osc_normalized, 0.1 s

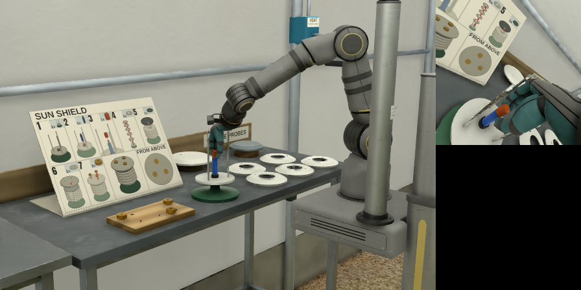R 425 212 971, 11 2 -99, 89 -44 9, 23, tips 13 23 104, 18 57 106, 3 58 105. Base. Camera -687 1350 1355, 68 -70 -22, -72 -70 0

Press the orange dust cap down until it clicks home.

[0.008, 0.001, 0.050, 0.006, -0.010, 0.000, 0.43, 0.000, 0.000, 0.000, 0.000, 0.000, 0.000, 0.000, 0.000, 0.000, 0.000, 0.000, 0.000]
